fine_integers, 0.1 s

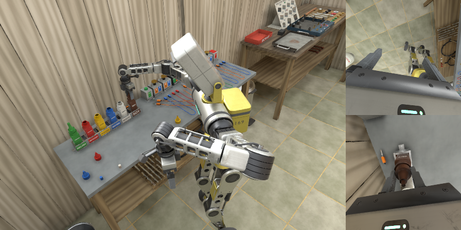R 470 -521 157, -1 0 -100, -60 80 0, 39. L 303 317 361, 0 0 -100, 0 -100 0, 110. Base. Camera 315 844 1095, -7 -75 -65, -98 17 -9
47025,-52056,15725,9837,-29755,-6,3896,30264,31677,36062,-31413,3,0,11000,0,0,0

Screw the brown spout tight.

47024,-52053,15725,9714,-29795,-5,5001,30292,31682,36049,-31415,3,4,11000,3,0,0
